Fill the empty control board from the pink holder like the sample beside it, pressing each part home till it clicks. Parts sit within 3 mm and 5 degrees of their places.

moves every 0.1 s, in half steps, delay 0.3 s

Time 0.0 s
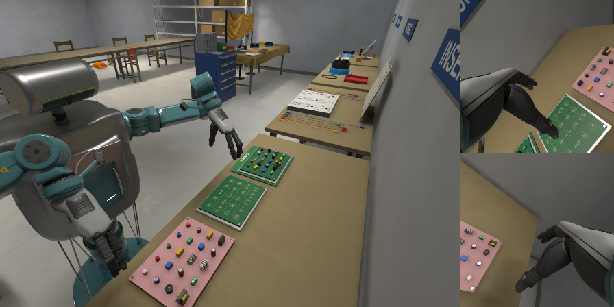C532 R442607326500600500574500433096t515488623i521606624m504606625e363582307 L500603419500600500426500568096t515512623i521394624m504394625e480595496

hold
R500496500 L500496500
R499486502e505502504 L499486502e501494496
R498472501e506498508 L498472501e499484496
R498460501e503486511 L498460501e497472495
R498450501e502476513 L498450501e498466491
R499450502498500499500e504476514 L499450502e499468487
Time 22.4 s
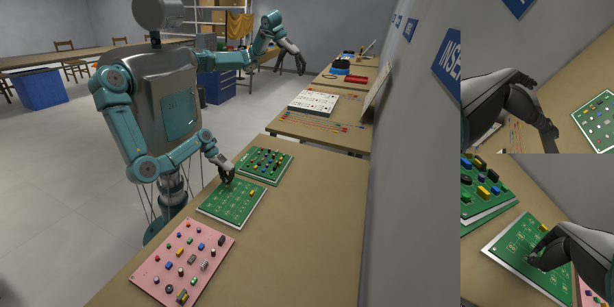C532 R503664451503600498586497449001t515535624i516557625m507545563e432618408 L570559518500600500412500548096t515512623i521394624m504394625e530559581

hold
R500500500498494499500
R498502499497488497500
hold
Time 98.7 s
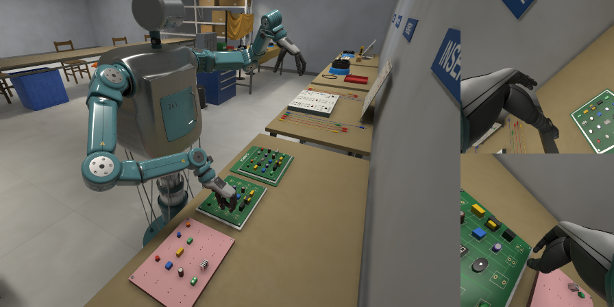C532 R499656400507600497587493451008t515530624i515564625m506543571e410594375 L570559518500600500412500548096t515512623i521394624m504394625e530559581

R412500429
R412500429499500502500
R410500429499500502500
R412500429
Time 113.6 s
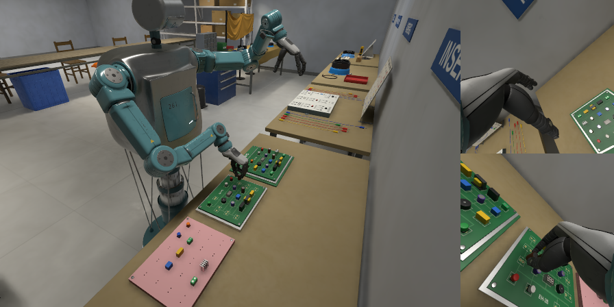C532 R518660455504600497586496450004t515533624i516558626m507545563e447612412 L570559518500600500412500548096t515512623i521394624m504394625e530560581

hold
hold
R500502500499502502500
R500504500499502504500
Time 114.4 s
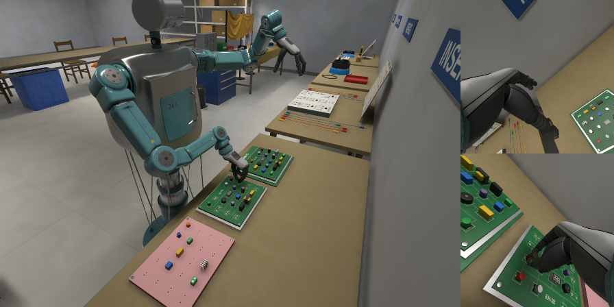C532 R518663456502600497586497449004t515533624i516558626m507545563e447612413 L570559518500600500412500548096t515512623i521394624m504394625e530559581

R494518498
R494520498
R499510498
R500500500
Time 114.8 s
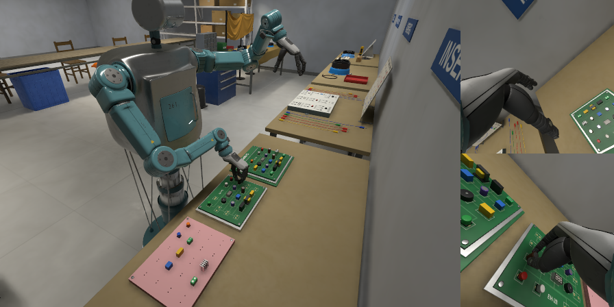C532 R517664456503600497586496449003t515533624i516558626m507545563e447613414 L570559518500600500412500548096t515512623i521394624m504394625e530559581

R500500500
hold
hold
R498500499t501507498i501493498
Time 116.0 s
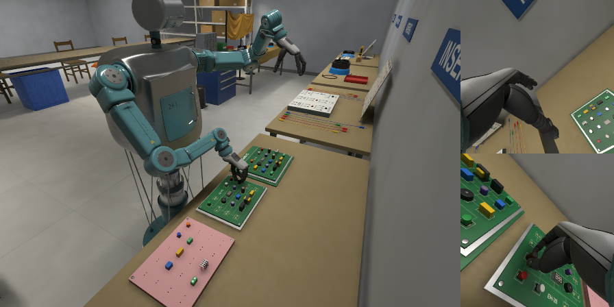C532 R517664456502600497586497449008t515530625i516562626m507545563e447613414 L570559518500600500412500548096t515512623i521394624m504394625e530559581

R499472496i500501500
R486466475m500500503e495488467
R471466448m500500502
R457478423i500499500m500500502
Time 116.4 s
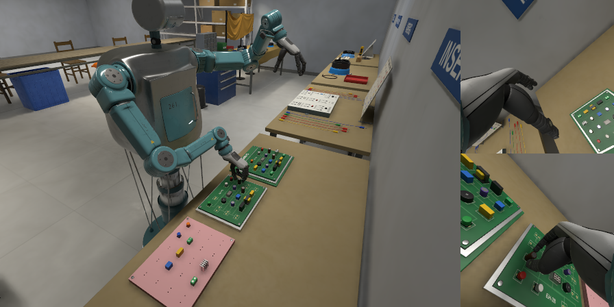C532 R517661455502600497586497449011t515528625i515566625m506543569e447612413 L570559518500600500412500548096t515512623i521394624m504394625e530559581

R448492406502498501500m500500502
R443500401m500500502e425478412
R442500398m500500502e422468417
R444500399m500501502e419462425
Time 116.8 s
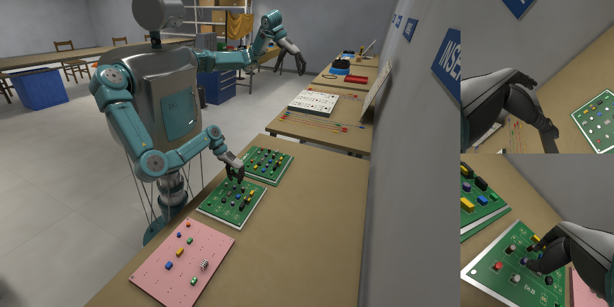C532 R509656441503600498586497450011t515528625i515566625m506543572e438610399 L570559518500600500412500548096t515512623i521394624m504394625e530560581

R442500398e413458432
R442500398e414452438
R444500399e413444446
R443502401500500500500e415440455
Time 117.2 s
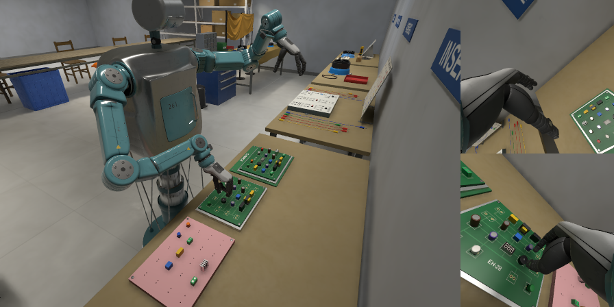C532 R497656420502600498587497450011t515528625i515566625m507543574e421602383 L570559518500600500412500548096t515512623i521394624m504394625e530560581

R443500401e415436461
R442500398e419434469
R444500397e426432477
R444502399500500500500e434432483
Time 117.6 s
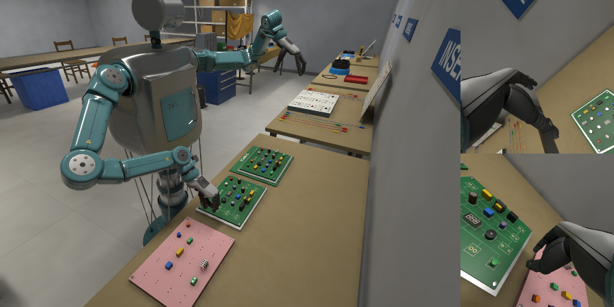C532 R483656396503600498587497450012t515528625i515566625m507543574e403590373 L570559518500600500412500548096t515512623i521394624m504394625e530560581

R444500399
R442500398
R443502401
R447510408
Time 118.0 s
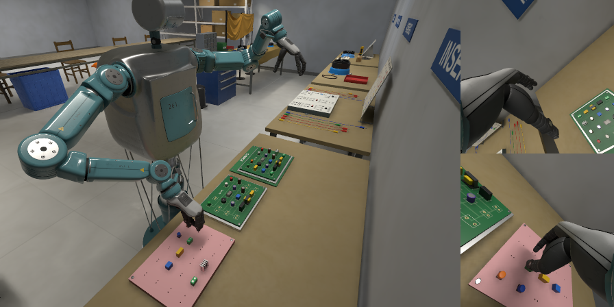C532 R472656375503600498587497450012t515528625i515566625m507543574e388576369 L570559518500600500412500548096t515512623i521394624m504394625e530560581

R456520421500498500500
R469536448
R483546472
R494540490
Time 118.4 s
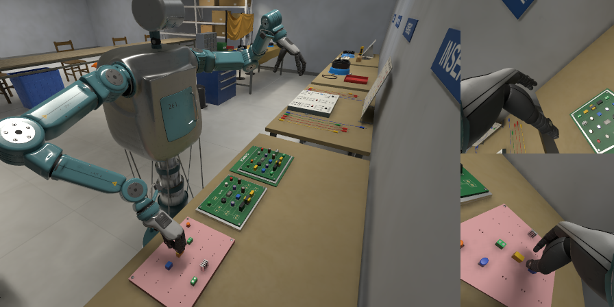C532 R462658359503600498587497451012t515528625i515566625m507543574e381568369 L570559518500600500412500548096t515512623i521394624m504394625e530560581

R501528498
R502514501
hold
hold
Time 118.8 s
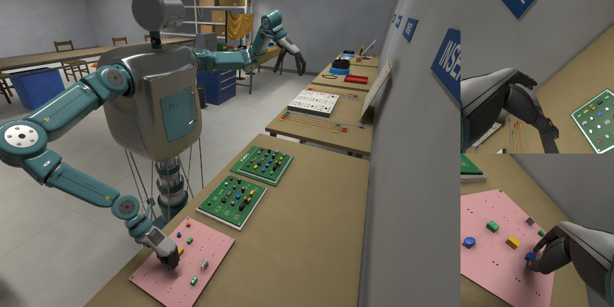C532 R460666355503600498587497451012t515528625i515566625m507543574e382571369 L570559518500600500412500548096t515512623i521394624m504394625e530560581

hold
Rt500506500i500495500
R500502500501500498500
Ri500495500
Rt500501500i501495500
Ri501495500
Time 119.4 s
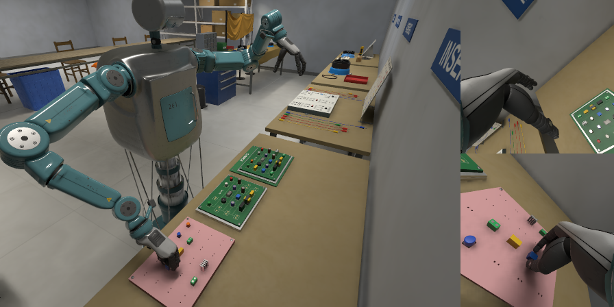C532 R460667355503600498587497451008t515530625i515563625m507543574e383572370 L570559518500600500412500548096t515512623i521394624m504394625e530560581

R500500500t500502500i500499500
Rt501507498i501495498m500500499
R500498500t501513496i501491496m500500497
R500488500t501515495i502487495
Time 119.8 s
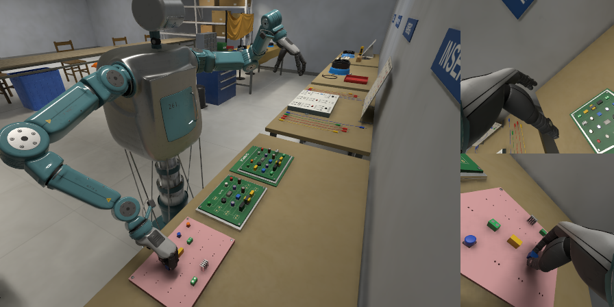C532 R460667355504600498587496451005t515531625i516559626m507543574e383572370 L570559518500600500412500548096t515512623i521394624m504394625e530560581

R501474502t501513496m500500497
R509456511t501513496m500500497
R520444524m500500497
R540452549m500500497
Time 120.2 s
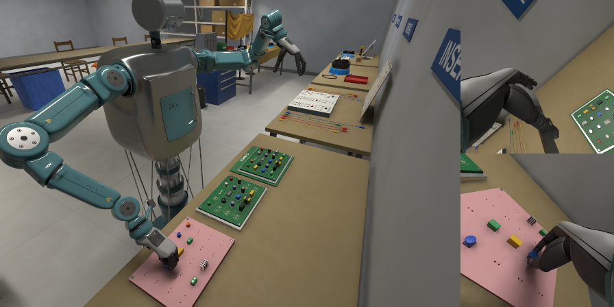C532 R460666355503600498587496451002t515534624i516559625m507543572e382570370 L570559518500600500412500548096t515512623i521394624m504394625e530560581

R557470570
R566486583m500500497
R569494586e555548497
R569498586
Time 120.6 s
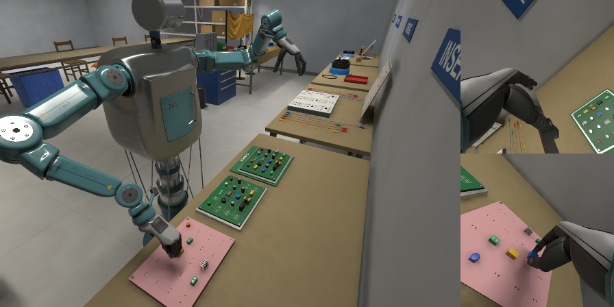C532 R466656362504600498587496451002t515534624i516559625m507544568e383570369 L570559518500600500412500548096t515512623i521394624m504394625e530560581

R571500587m500500497
R568500588
R568500588
R569500586m500501499
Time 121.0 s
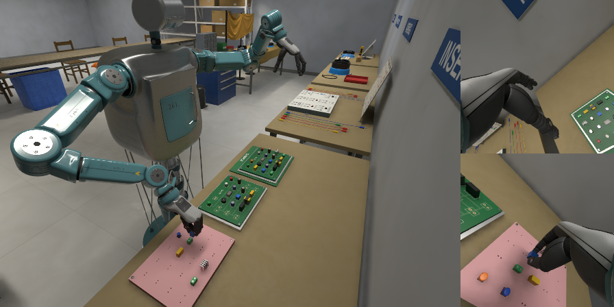C532 R480655380503600498587496451002t515534624i516559625m507544566e395581369 L570559518500600500412500548096t515512623i521394624m504394625e530560580

R568502584e585550530
R562508576e577542535
R550516564e565538535
R534530543e541532530
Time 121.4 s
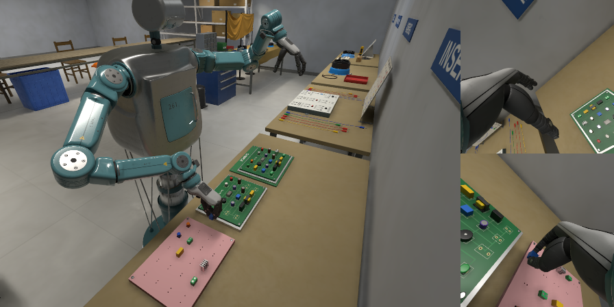C532 R496655400503600498587496451003t515534624i516559625m507545563e412593374 L570559518500600500412500548096t515512623i521394624m504394625e530560580

R519540522e521524523
R506536508
R499526504
R500512500
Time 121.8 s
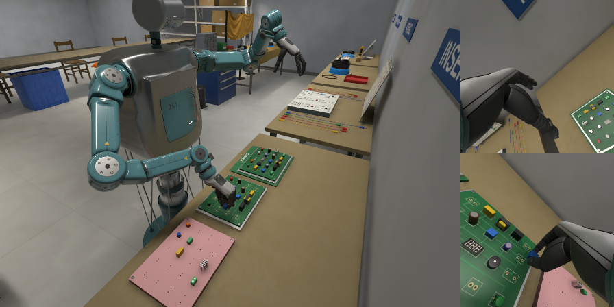C532 R504659410503600498587496451003t515534624i516559625m507545563e422600381 L570559518500600500412500548096t515512623i521394624m504394625e530560581

hold
hold
hold
R498500499
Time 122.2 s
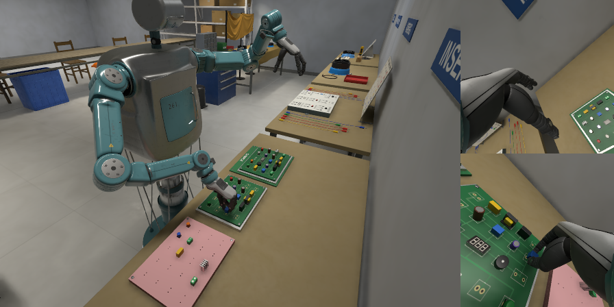C532 R504664410503600498587496451003t515534624i516559625m507545563e422601382 L570559518500600500412500548096t515512623i521394624m504394625e530560581

R498502501501500498500
hold
R500502500
R500506500
R500508500
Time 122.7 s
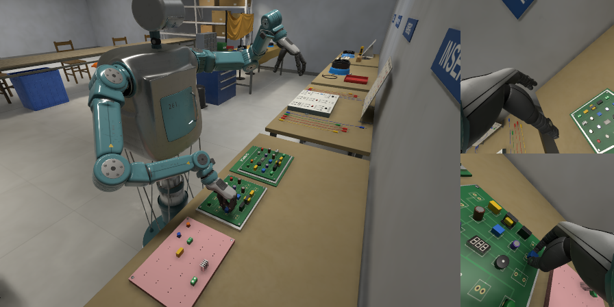C532 R504664411504600499587495451003t515534624i516559625m507545563e421601382 L570559518500600500412500548096t515512623i521394624m504394625e530560581

R500508500
R500506500
hold
hold
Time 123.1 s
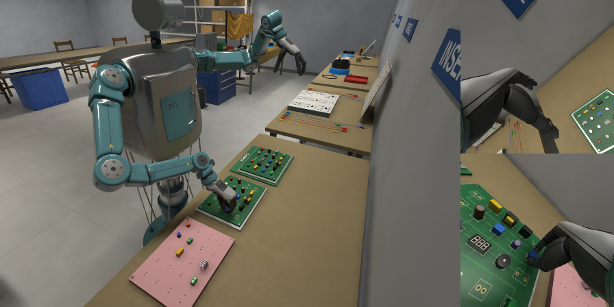C532 R504665411504600499587496451003t515534624i516559625m507545563e421602382 L570559518500600500412500548096t515512623i521394624m504394625e530560581

R500500500t502510497i502491497
R500498500t500503499i500497499
Rt500499500i500501500
Rt500499500
Rt500498500i500502500
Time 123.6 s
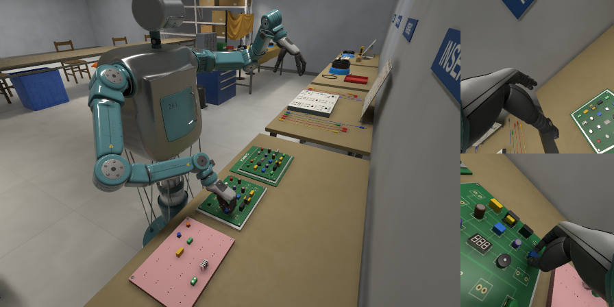C532 R504665411504600499587496451003t515534624i516559625m507545563e421602382 L570559518500600500412500548096t515512623i521394624m504394625e530560581

Rt500498500i500502500
Rt500497500i500503500
R500498500m500500502
R500488500m500498504
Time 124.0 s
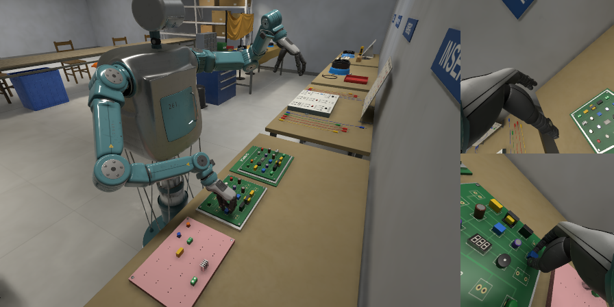C532 R504665411504600499587495451007t515531624i516561625m507545563e421602382 L570559518500600500412500548096t515512623i521394624m504394625e530560581

R497476497i499501500m500499507
R480462490m500500504
R457458482m499500503
R430468470m499500502
